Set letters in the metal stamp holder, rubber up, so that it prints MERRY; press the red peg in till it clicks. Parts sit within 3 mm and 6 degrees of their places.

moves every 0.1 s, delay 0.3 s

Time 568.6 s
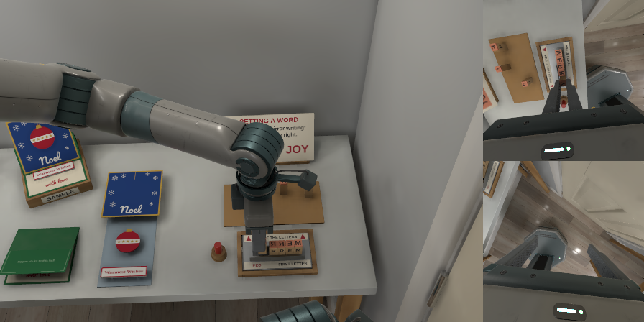C550 R510700302500600500546500411128e527653222 L502740399500600500501500400015e422667428

L500503500
L500505499
L501506499
L502506500
L502506500
L503506499
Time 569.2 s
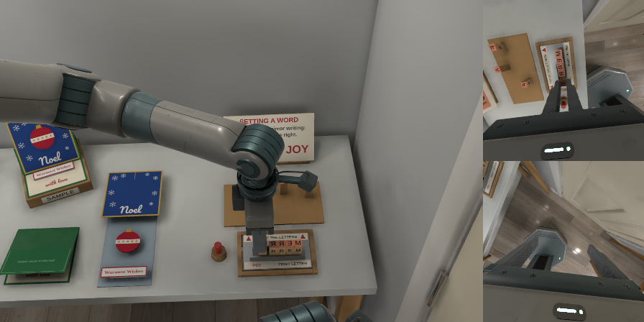C550 R510700302500600500546500411128e527653222 L502741399500600500501500400015e422667427

L502505499
L501505499
L500504499
hold
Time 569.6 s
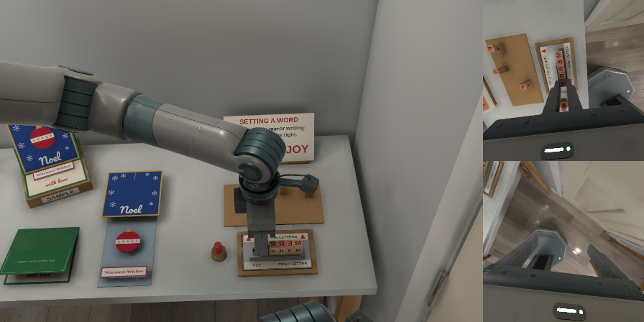C550 R510700302500600500546500411128e527653222 L503743399500600500501500400015e423668426

hold
hold
L500500499500500500513
hold
